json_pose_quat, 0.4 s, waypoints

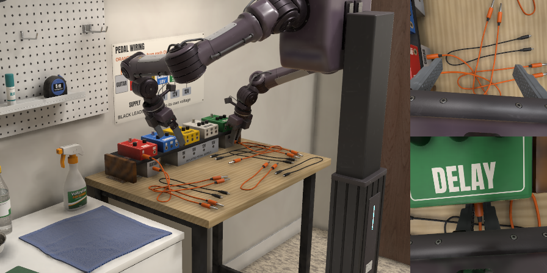R 558 -240 36, 31 -1 -95, -1 -100 0, 13. L 444 266 184, -10 -46 -88, -98 21 0, 110. Base. Camera -834 1639 741, 61 -74 -28, -77 -64 1
{"right": {"position": [0.558, -0.240, 0.036], "rotation": [0.002, 0.988, -0.004, 0.156], "gripper": 0.013}, "left": {"position": [0.444, 0.266, 0.184], "rotation": [0.188, 0.610, -0.754, 0.152], "gripper": 0.110}, "base": [0.000, 0.000, 0.000]}

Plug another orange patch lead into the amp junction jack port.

{"right": {"rotation": [0.002, 0.987, -0.002, 0.160], "gripper": 0.028}, "left": {"rotation": [0.190, 0.611, -0.753, 0.153]}}
